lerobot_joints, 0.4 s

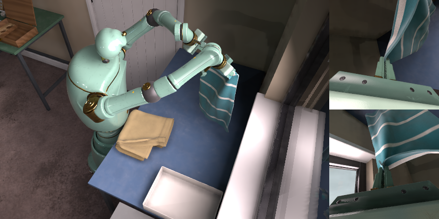R joints 128 7 -84 31 -107 94 -33, 698 -82 514, 55 36 -76, -55 84 0, 4. L joints 141 6 -99 68 130 -128 42, 584 88 511, 60 38 -70, -59 -39 -71, 3. Torso joints 296. Base. Camera 465 -1003 1338, -5 63 -77, 100 8 0
{"right_j1.pos": 127.8, "right_j2.pos": 6.7, "right_j3.pos": -84.1, "right_j4.pos": 31.2, "right_j5.pos": -106.6, "right_j6.pos": 93.6, "right_j7.pos": -32.8, "right_grip.pos": 4, "left_j1.pos": 140.6, "left_j2.pos": 6.0, "left_j3.pos": -98.7, "left_j4.pos": 68.0, "left_j5.pos": 129.7, "left_j6.pos": -128.4, "left_j7.pos": 42.0, "left_grip.pos": 3, "t1.pos": 296.3, "forward.pos": 0.0, "left.pos": 0.0, "turn_left.pos": 0.0}

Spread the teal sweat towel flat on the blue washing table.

{"right_j1.pos": 127.8, "right_j2.pos": 7.0, "right_j3.pos": -84.1, "right_j4.pos": 31.8, "right_j5.pos": -106.6, "right_j6.pos": 93.6, "right_j7.pos": -32.6, "right_grip.pos": 0, "left_j1.pos": 140.8, "left_j2.pos": 6.0, "left_j3.pos": -98.7, "left_j4.pos": 68.1, "left_j5.pos": 129.9, "left_j6.pos": -128.5, "left_j7.pos": 42.2, "left_grip.pos": 0, "t1.pos": 296.4, "forward.pos": 4.4, "left.pos": 6.8, "turn_left.pos": 1.0}
